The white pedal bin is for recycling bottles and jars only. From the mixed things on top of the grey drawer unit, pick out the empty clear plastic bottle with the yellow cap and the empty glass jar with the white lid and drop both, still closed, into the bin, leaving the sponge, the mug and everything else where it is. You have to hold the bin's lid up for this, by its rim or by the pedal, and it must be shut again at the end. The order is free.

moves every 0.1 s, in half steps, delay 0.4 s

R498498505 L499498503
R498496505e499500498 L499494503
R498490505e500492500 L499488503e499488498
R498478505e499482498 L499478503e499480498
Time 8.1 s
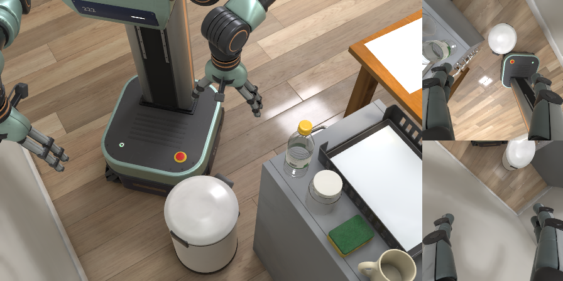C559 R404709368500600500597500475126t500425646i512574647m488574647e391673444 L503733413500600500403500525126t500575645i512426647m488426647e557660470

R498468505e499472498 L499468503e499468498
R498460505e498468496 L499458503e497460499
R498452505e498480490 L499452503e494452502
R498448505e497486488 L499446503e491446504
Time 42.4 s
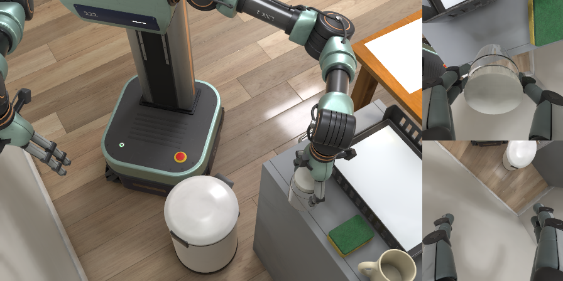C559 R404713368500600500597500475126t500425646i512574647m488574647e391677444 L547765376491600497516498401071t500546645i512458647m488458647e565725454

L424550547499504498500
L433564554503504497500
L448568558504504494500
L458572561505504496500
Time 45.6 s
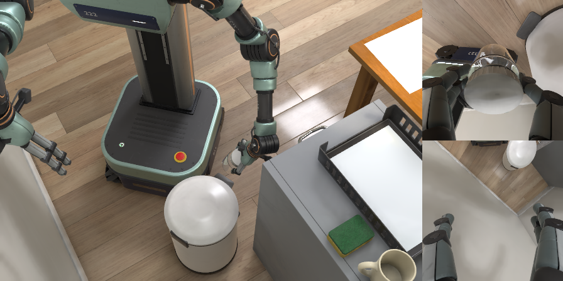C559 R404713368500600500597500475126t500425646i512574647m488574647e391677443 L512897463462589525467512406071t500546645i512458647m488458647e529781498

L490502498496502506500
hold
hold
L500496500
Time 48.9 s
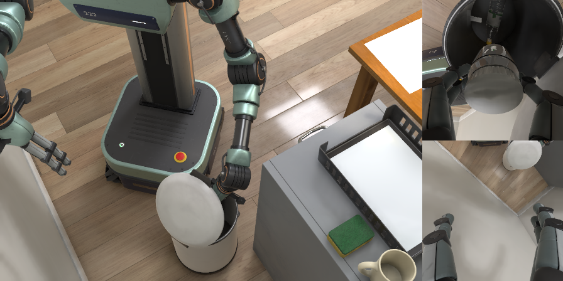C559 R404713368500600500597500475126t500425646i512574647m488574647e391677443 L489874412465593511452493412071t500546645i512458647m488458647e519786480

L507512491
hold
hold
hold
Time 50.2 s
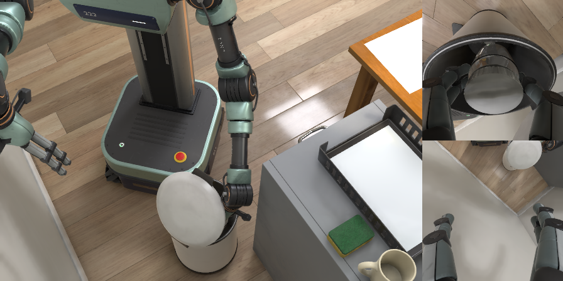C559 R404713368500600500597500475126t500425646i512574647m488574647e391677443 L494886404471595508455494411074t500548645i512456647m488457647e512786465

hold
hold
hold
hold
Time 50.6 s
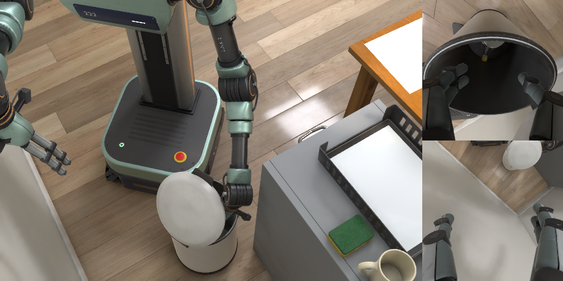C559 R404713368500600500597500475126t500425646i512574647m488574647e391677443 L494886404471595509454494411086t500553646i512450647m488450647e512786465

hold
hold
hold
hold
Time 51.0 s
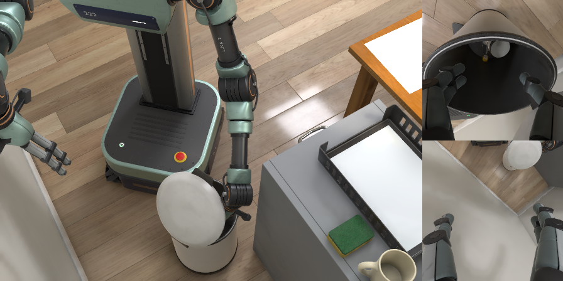C559 R404713368500600500597500475126t500425646i512574647m488574647e391677443 L494886404471595509455494411090t500555646i512447647m488447647e512786465

L500498500
hold
hold
L500496500
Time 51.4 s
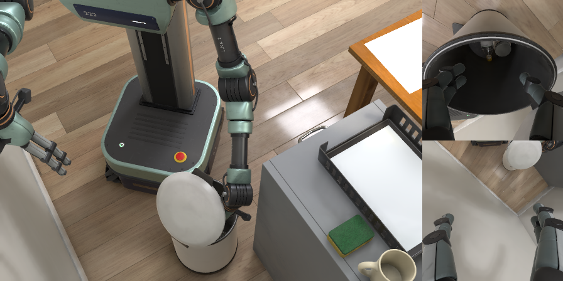C559 R404713368500600500597500475126t500425646i512574647m488574647e391677443 L494886404471595509454494411090t500555646i512447647m488447647e512786465

hold
hold
hold
L491480510499502503500
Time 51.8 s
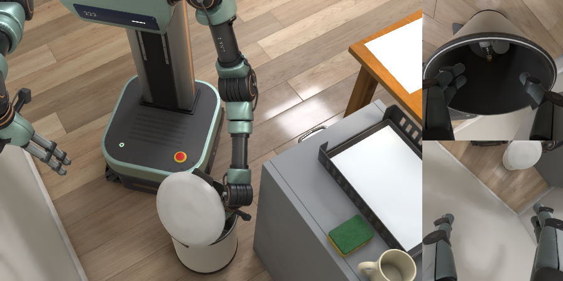C559 R404713368500600500597500475126t500425646i512574647m488574647e391677443 L494886404471595508455494411090t500555646i512447647m488447647e512786465

L481462521498502505500
L474444537497504508500
L473432550498504512500
L478430561499504513500
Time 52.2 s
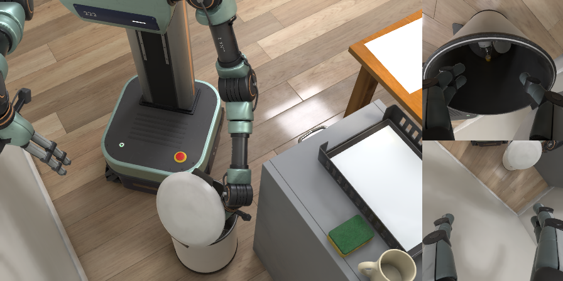C559 R404713368500600500597500475126t500425646i512574647m488574647e391677443 L494886404471595509454494411090t500555646i512447647m488447647e512786465

L486432566498504516500
L496436575502504521500
L507444579505502522500
L518458586509500522500
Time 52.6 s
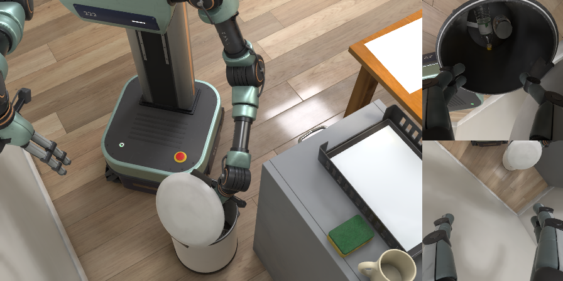C559 R404713368500600500597500475126t500425646i512574647m488574647e391677443 L488873413464593508453489412090t500555646i512447647m488447647e518786478

L527480586512500523500
L534516581515496520500
L535550570516492513500
L531572563516492508500
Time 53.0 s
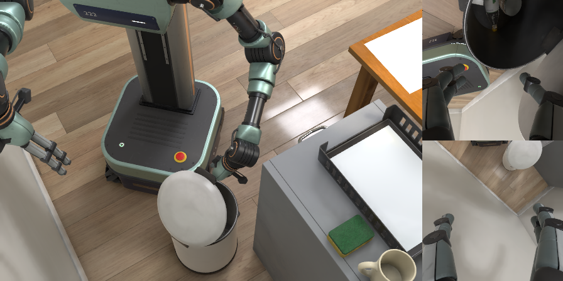C559 R404713368500600500597500475126t500425646i512574647m488574647e391677443 L488860429452587510453484413090t500555646i512447647m488447647e533780494

L524580553513494505500
L519578542512494502500
L515574531513494499500
L511570521509496496500
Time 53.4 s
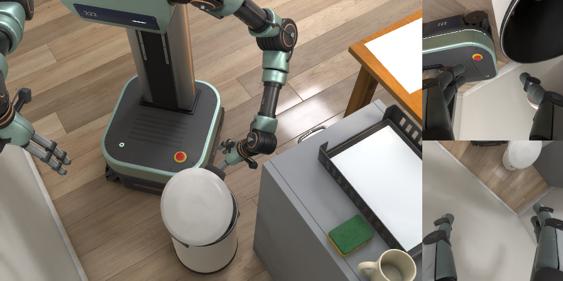C559 R404713368500600500597500475126t500425646i512574647m488574647e391677443 L495866447441579517458488410090t500555646i512447647m488447647e541773500

L508560514506498493500
L506550508504498494500
L503536503502498495500
L500524500
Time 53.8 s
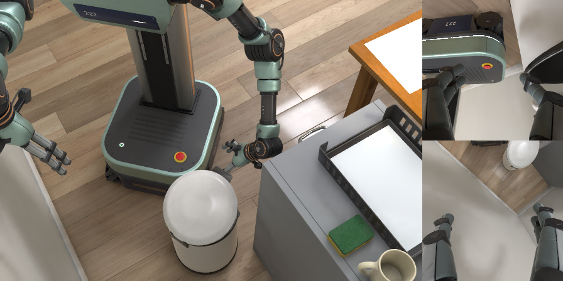C559 R404713368500600500597500475126t500425646i512574647m488574647e391677443 L499883455438575522463496407090t500555646i512447647m488447647e532779497

L499512498
L500508500
L500508500499500498500
L499508498
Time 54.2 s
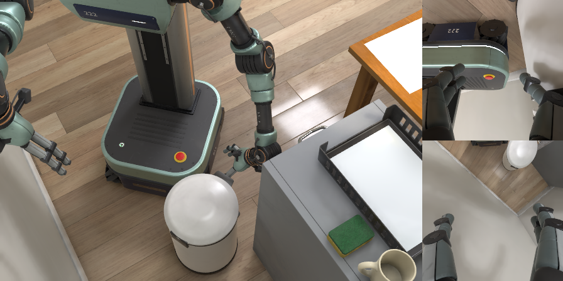C559 R404713368500600500597500475126t500425646i512574647m488574647e391677443 L500894456440577523465500406090t500555646i512447647m488447647e525784489

L499506498
L499506498
L500506500501500497500
L498508501t500501500
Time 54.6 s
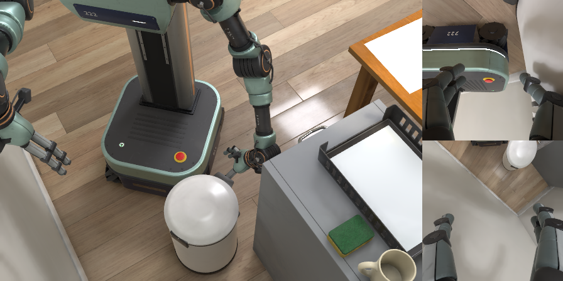C559 R404713368500600500597500475126t500425646i512574647m488574647e391677443 L500896456440577523465500406090t500555646i512447647m488447647e523785486

L498508501
L502514506499500498500t500502500
L511520515t500501500
L521516530501500497500t500499500
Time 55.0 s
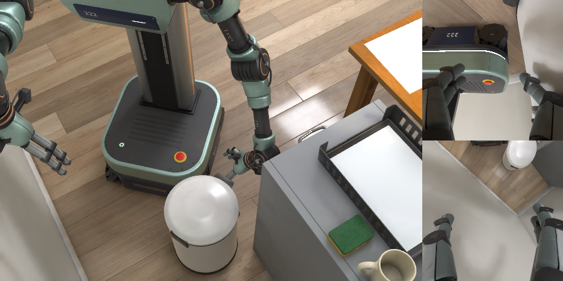C559 R404713368500600500597500475126t500425646i512574647m488574647e391677443 L500898456441577523465501406090t500555646i512447647m488447647e522785483

L533510547502496495500
L546506559508488492500
L553502565513480490500
L551498561514478492500
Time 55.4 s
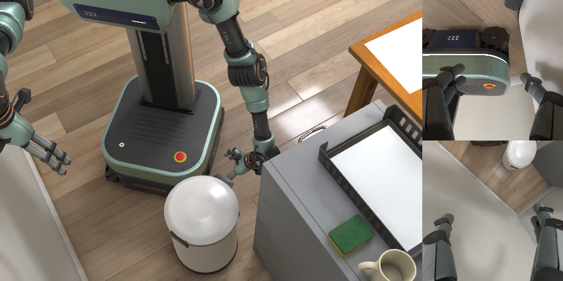C559 R404713368500600500597500475126t500425646i512574647m488574647e391677443 L502902458441578523465501406092t500556646i512447647m488447647e519786479

L543496551512482493500
L530496535508486494500
L517496521505492496500
L506498510
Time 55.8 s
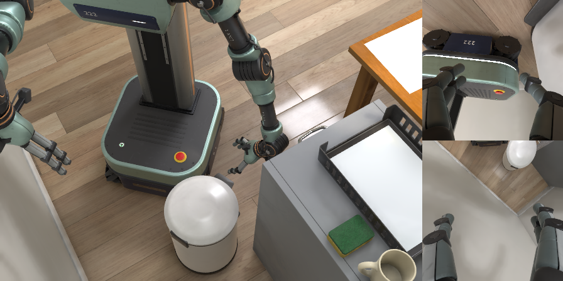C559 R404713368500600500597500475126t500425646i512574647m488574647e391677443 L510903469443579523473508404091t500555646i512447647m488447647e523785483

L502498504
L500498500500498500500
hold
L498498501500500500500
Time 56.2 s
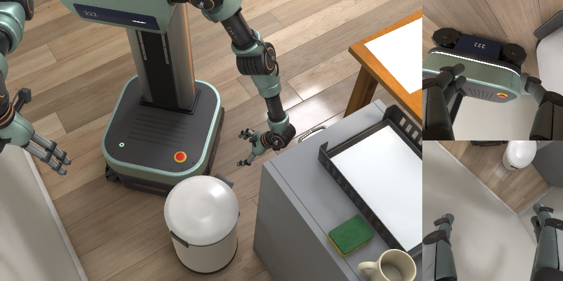C559 R404713368500600500597500475126t500425646i512574647m488574647e391677443 L518903477444580522484516403091t500555646i512447647m488447647e526784487

hold
hold
hold
L500498500
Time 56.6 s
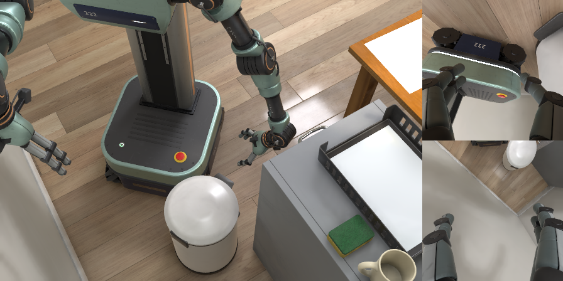C559 R404713368500600500597500475126t500425646i512574647m488574647e391677443 L518903477444580522485516402091t500555646i512447647m488447647e526784487

hold
hold
hold
hold
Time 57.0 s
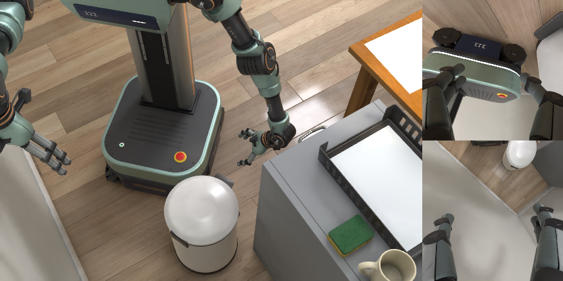C559 R404713368500600500597500475126t500425646i512574647m488574647e391677443 L518903477444580522485516402091t500555646i512447647m488447647e526784487

hold
hold
hold
hold
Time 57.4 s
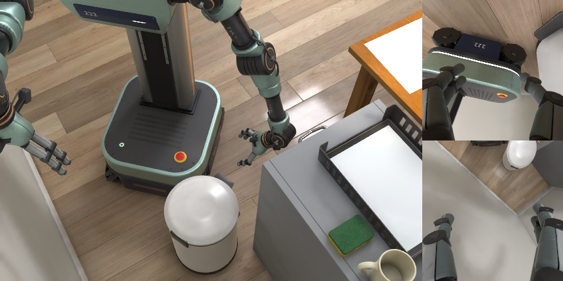C559 R404713368500600500597500475126t500425646i512574647m488574647e391677443 L518903477444580522485516402091t500555646i512447647m488447647e526784487

done
